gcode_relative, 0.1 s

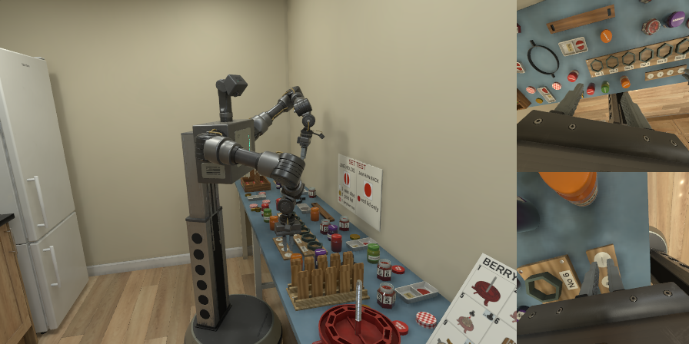R 376 -164 46, 0 0 -100, -90 -44 0, 16. L 374 288 375, -17 -1 -99, 2 -100 1, 68. Base. Camera 658 -1388 692, -31 93 -22, 95 30 -5

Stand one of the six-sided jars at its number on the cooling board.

T1 G91 G1 X-0.1 Y-0.1 Z-0.4 A0.0 B0.0 C-0.3 S15.9
T2 G91 G1 X1.5 Y17.0 Z-9.0 A-0.1 B0.5 C9.3 S68.4
